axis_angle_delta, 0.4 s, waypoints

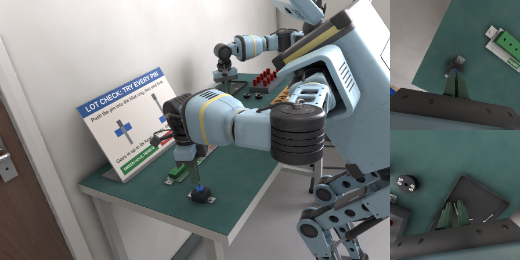R 610 -192 16, 1 -1 -100, 73 69 0, 13. L 316 523 67, -1 0 -100, 34 -94 0, 3. Base. Camera -161 1093 575, 56 -71 -44, -82 -55 -16

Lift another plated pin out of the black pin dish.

right position: 0.0 0.0 -0.1
left position: 0.1 0.0 -0.7; gripper: 0.0
base: 0.0 0.0 0.0
